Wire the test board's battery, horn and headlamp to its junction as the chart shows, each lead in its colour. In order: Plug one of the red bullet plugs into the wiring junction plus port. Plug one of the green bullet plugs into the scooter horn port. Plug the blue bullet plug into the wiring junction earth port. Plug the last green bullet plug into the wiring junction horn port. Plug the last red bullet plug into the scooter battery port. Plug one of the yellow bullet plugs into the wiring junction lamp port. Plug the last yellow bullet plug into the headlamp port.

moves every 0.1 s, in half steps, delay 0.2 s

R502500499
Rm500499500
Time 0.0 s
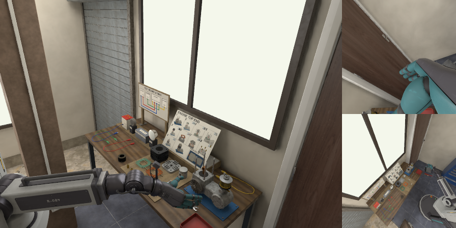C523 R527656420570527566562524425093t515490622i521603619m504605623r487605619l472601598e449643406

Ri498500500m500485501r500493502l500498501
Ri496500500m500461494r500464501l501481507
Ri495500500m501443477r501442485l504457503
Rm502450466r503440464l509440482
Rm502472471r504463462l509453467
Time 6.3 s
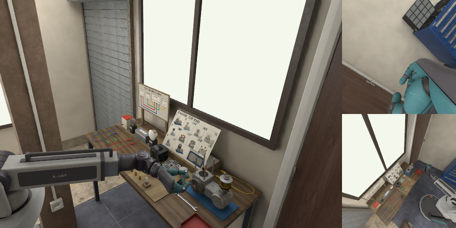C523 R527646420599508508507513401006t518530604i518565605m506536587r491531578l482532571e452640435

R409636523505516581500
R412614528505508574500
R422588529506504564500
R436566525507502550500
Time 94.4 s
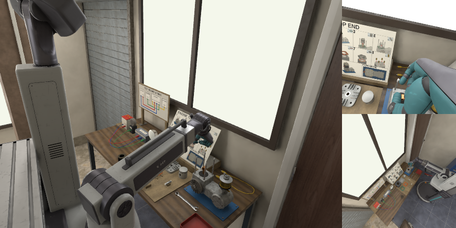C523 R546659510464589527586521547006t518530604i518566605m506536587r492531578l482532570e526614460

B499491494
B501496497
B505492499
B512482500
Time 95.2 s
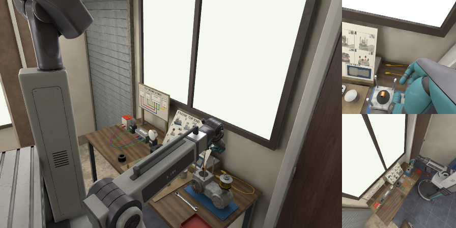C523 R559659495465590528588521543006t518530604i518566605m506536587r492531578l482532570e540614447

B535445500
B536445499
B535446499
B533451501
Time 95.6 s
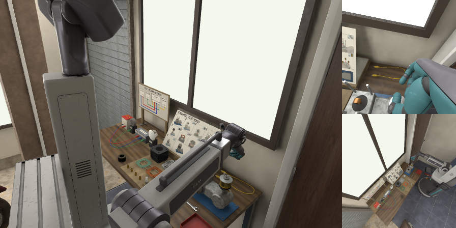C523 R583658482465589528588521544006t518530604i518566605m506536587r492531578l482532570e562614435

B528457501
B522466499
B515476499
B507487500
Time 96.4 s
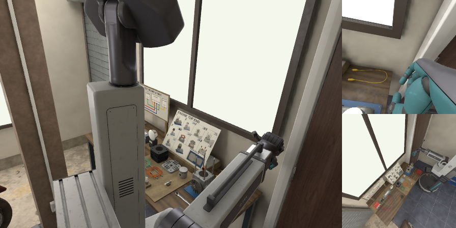C523 R612659467465589528588521543006t518530604i518566605m506536587r492531578l482532570e590614420

hold
hold
R504502502
R511512519
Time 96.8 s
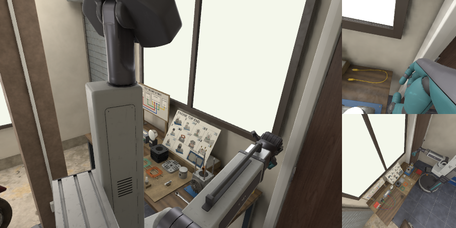C523 R612659468465589528588521543006t518530604i518566605m506536587r492531578l482532570e590614420

R518526538
R529540562502500499500
R533552578
R535560580501502497500
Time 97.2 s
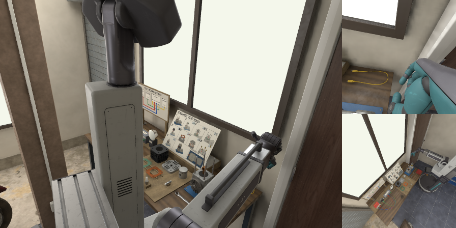C523 R614662473465589528588521543006t518530604i518566605m506536587r492531578l482532570e592616424

R532566572502502496500
R530572561
R528576553
R524578544
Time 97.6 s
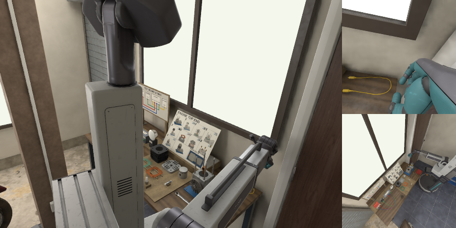C523 R621676490466590529588519543006t518530604i518566605m506536587r492531578l482532570e599626439

R520582537
R517584532502500496500
R518586529
R516592526
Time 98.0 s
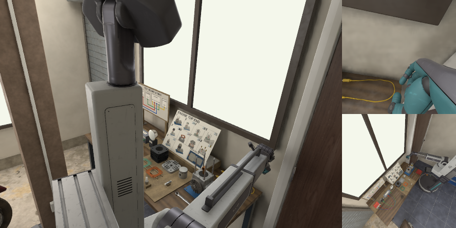C523 R625693499466590529588519543006t518530604i518566605m506536587r492531578l482532570e604640448

R514598522
R510602517
R508602514
R506582510
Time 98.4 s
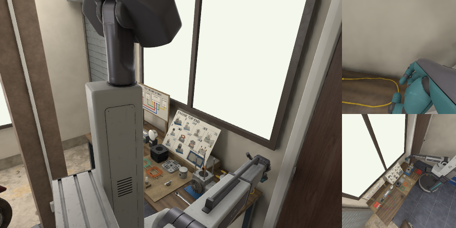C523 R628713505467590529588518544006t518530604i518566605m506536587r492531578l482532570e607657454

R504556507
R504528502
hold
hold
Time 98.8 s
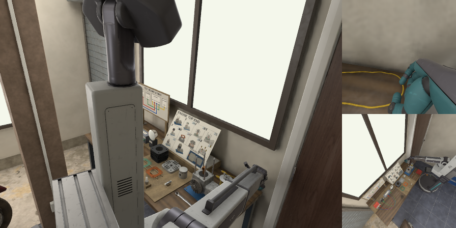C523 R629727507467590529588518544006t518530604i518566605m506536587r492531578l482532570e608673457

hold
hold
R499512503
R496526505
R495540508
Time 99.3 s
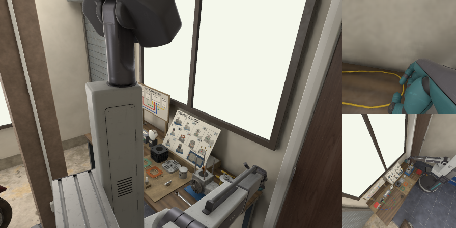C523 R629729507468590530588517543006t518530604i518566605m506536587r492531578l482532570e608674457

R495544508
R499540505
R498532501
R500522500
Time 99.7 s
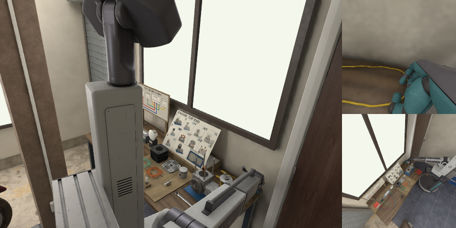C523 R628736509468590530588517543006t518530604i518566605m506536587r492531578l482532570e607680459

R502514499
hold
hold
R502500499
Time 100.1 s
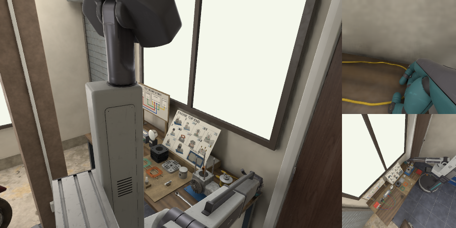C523 R628741509468590530588517543006t518530604i518566605m506536587r492531578l482532570e607685459

hold
hold
R502502499
hold
R501504497
R501506497i500500501
R502500499
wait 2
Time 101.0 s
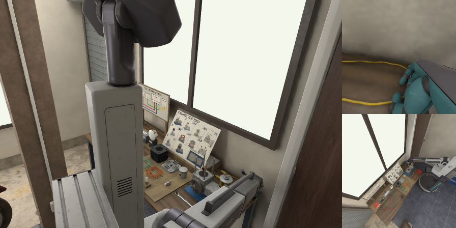C523 R628742509468590530588517543005t518530604i518565604m506536587r492531578l482532570e607685459

Ri499502501
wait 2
R500500493498502501500
R501500486497502499500
R500500477495500499500
R501500471495500499500i499502501
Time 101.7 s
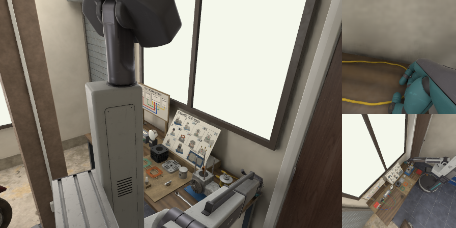C523 R628742508468590529589518543006t518530604i518565605m506536587r492531578l482532570e607685459

R503500470495500499500
R503500470495500499500
R500500469492502498500
R500500469492502498500
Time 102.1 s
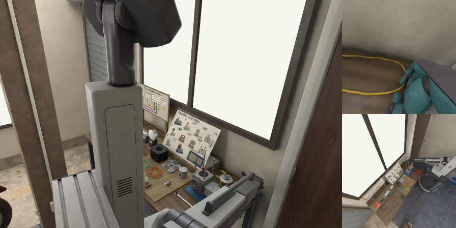C523 R628742503469592526589518542006t518530604i518566605m506536587r492531578l482532570e606684456

R500500469492500498500
R501502471495500499500i500500501
R501502471495500499500
R502502468492500498500
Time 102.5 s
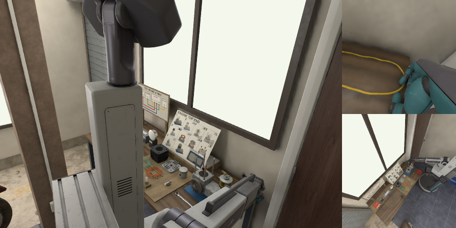C523 R628742497471593522590518540006t518530604i518566605m506536587r492531578l482532570e605683452

R502502468492500498500
R503506470491498496500
R505510474490498495500
R505516474490498495500i499502501
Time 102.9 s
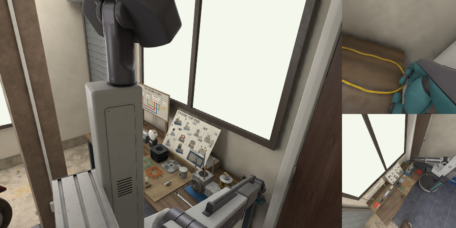C523 R628742491472595518590519540006t518530604i518565605m506536587r492531578l482532570e604682448

R505520474492498495500
R508516474494500494500
R507516473493500493500
R505516474494500494500
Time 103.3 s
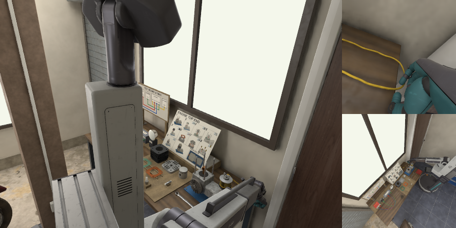C523 R629744485476597511590518540006t518530603i518566606m506536587r492531578l482532570e603683446

R505514474496500493500i500500499
R508514474497502495500
R507514473498502497500
R505516474499502498500
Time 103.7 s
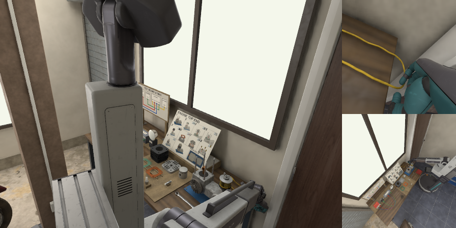C523 R630748479481598507591515539006t518530604i518566606m506536587r492531578l482532570e601686443

R505516474501502497500
R506514475
R505510478
R504508484
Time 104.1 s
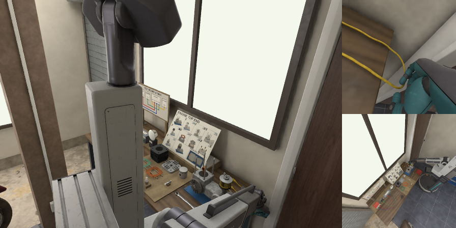C523 R631751473483598506592513537006t518530604i518566605m506536587r492531578l482532570e601688438

R502504492500502500500
R501502497
hold
hold
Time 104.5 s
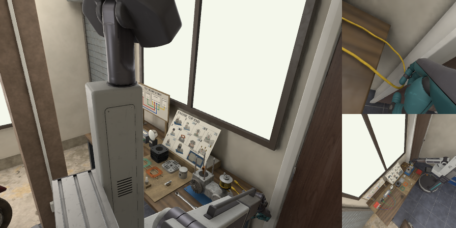C523 R632753470484598507592512537006t518530604i518566605m506536587r492531578l482532570e601690435

hold
R501482502
R499462503
R497442507500498500500
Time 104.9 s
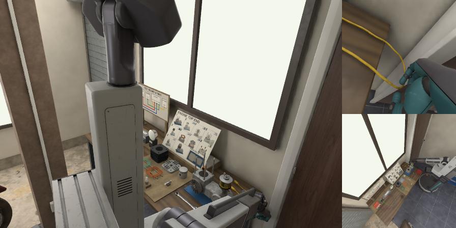C523 R632753470484598507592512537006t518530604i518566605m506536587r492531578l482532570e601690436

R491430512503496501500
R481430530508490502500
R473438547514482503500
R466454563519474507500
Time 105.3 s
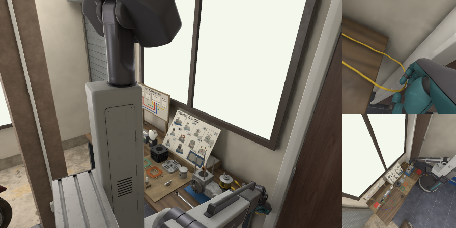C523 R630740473484598508591512539006t518530604i518566605m506536587r492531578l482532570e600681436

R462466572521468511500
R466478579523464511500
R471486583524462513500
R479496585525462518500
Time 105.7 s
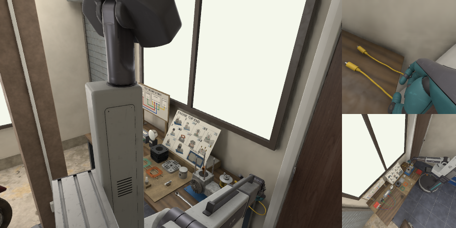C523 R623731485478596515583511554006t518530604i518566605m506536587r492531578l482532570e598673440

R486502581524462520500
R491506566519468516500
R495506545514476512500
R497502523
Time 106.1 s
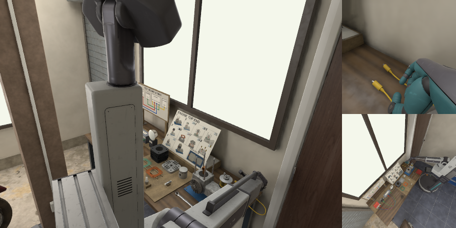C523 R617729503463590522564508577006t518530604i518566605m506536587r492531578l482532570e606676449

R501500506505496504500
hold
hold
R492510502502500499500
